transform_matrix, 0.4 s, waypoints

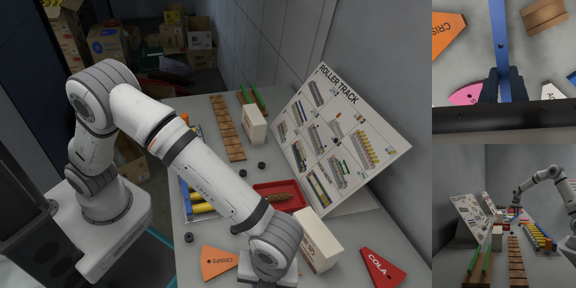R 69 -553 56, 1 -1 -100, 42 -91 1, 15. Base. Camera -152 -588 683, 60 41 -69, 56 -83 -1
matrix: 0.907 0.421 0.008 0.069 0.421 -0.907 -0.008 -0.553 0.004 0.011 -1.000 0.056; gripper: 0.015
base: 0.000 0.000 0.000

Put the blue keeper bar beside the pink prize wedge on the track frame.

matrix: 0.844 0.537 0.000 0.161 0.537 -0.844 0.004 -0.434 0.002 -0.003 -1.000 0.101; gripper: 0.000
